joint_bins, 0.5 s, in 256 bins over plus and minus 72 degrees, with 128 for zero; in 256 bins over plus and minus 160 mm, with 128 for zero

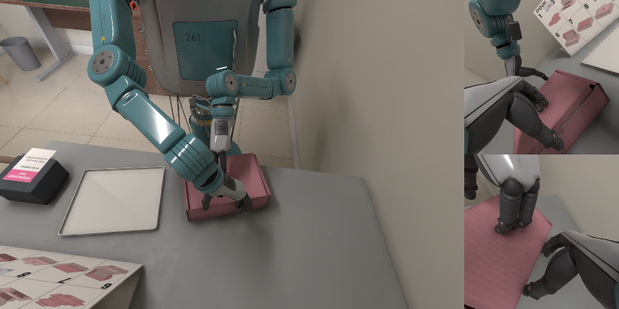R joints 75 5 -65 41 77 -67 -57, 612 -46 813, 5 -19 -98, 13 97 -19, 74, tips 14 2 124, 21 90 125, 4 90 125. L joints 39 4 -58 103 -7 -85 48, 492 -32 833, 17 -1 -99, -97 19 -17, 59, tips 14 10 124, 22 -65 127, 4 -62 126. Torso joints 274. Base. Camera 854 -110 1333, -61 19 -77, 24 97 5

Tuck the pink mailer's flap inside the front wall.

129 128 128 129 127 127 129 191 128 128 128 128 128 128 128 128 128 128 129 127 127 123 132 130 141 128 128 128 128 129 129 128 130 128 128 128 128 128
